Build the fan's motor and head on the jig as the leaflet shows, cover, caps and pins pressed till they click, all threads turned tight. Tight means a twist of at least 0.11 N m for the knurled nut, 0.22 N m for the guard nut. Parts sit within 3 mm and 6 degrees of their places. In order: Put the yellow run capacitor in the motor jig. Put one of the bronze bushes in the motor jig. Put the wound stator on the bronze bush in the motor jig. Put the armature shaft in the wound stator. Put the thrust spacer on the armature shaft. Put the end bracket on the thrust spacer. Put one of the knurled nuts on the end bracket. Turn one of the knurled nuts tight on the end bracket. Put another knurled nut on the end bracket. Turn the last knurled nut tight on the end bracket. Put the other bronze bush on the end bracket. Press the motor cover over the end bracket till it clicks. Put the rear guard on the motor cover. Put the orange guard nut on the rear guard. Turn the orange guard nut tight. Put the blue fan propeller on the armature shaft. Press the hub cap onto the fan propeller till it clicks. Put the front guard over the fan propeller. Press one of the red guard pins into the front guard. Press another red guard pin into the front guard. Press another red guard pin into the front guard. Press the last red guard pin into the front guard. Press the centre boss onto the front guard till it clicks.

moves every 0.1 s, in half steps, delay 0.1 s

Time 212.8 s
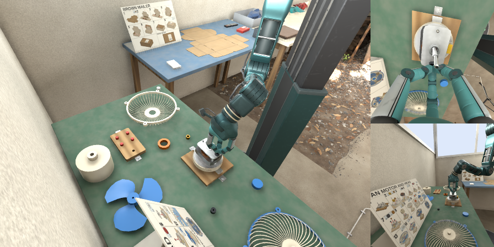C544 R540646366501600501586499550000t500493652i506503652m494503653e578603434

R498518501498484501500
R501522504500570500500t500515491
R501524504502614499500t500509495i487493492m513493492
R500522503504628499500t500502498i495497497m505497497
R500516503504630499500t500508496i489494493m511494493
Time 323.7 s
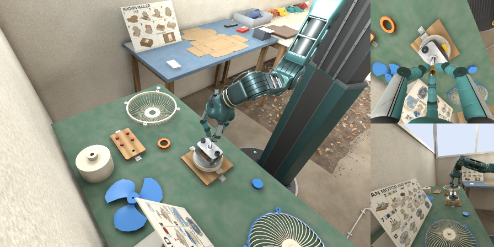C544 R534637374488599492587506452012t500487652i512507652m487508652e602596416

Ri488495494m513492493
Ri488495494m513492493
Ri488495494m513492493
Ri488495494m513492493
Ri488495494m513492493
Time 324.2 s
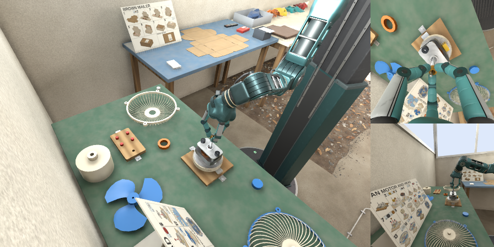C544 R534637374487599491587507452012t500487652i512507652m486508652e602596416

Ri488495494m513491493
R500506500i488495494m513491493
R500510500i488495494m513491492
R500512500i488495494m513491492
R497508500t499509495i488495494m513491492
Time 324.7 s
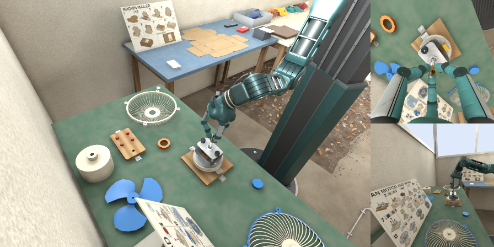C544 R534638374488599491587507451012t500487652i512507652m486508652e603596417

R496508498503500495500i488495494m513491493
R495506497508500488500i488495494m513491493
R493506495513500484500t499509496i488495494m513491493
R493508495513500481500t499509496i488495494m513491492
R496508498510500487500t499509496i488495494m513491492
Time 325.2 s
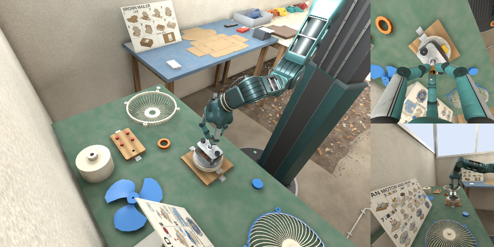C544 R534640374496600498588502452012t500487652i512507652m486508652e597593412

R497508500t499509496i488495494m513491492
R500510500t499509496i488495494m513491493
R500510500i488495494m513491492
R500512500t499509495i488495494m513491492
R500512500t499509495i488495494m513491492
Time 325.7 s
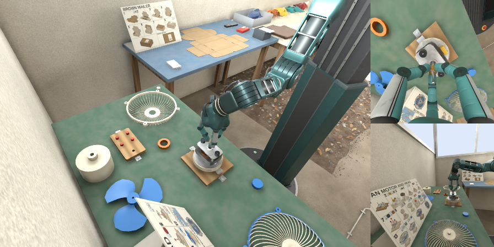C544 R533643374500600501588500452012t500487652i512507652m487508652e596592410

R500512500t499509495i488495494m513491492
R500510500t499509496i488495494m513491493
R501512502t499509496i488495494m513491492
R501512502t499509496i488495494m513491492
R500512500i488496494m513491492
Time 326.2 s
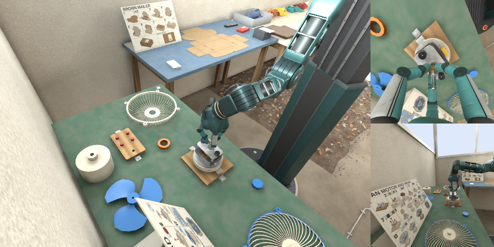C544 R533646374500600501588500452012t500487652i512507652m487508652e596592411

R500510500i488496494m513491492
R500510500i488496494m513491492
R500510500i488496494m513491492
R500506500i488496494m513491492
R500500500i488496494m513491492
